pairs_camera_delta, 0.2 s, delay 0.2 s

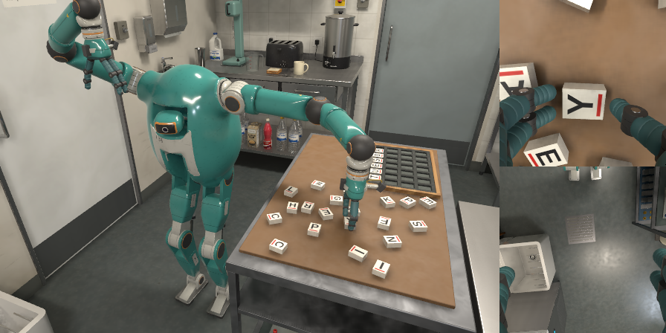R -460 -252 1122, 2 88 47, 90 18 -39, 126, tips 0 -75 146, 12 74 147, -12 74 147. L 301 157 1061, 1 89 47, -17 46 -87, 50, tips 0 34 145, 12 -33 146, -12 -33 147. Base. Camera 679, -2 -88 -47

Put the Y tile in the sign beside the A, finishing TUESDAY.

R: position x=+0 y=+0 z=+0 | L: position x=+0 y=+3 z=+1 rotation rx=-0.1 ry=+0.0 rz=-0.1 grip=-5 thumb thumb_x=+0 thumb_y=-4 thumb_z=+0 index index_x=+0 index_y=+4 index_z=+0 middle middle_x=+0 middle_y=+4 middle_z=+0 | base forward=+0 left=+0 turn_left=+0.0
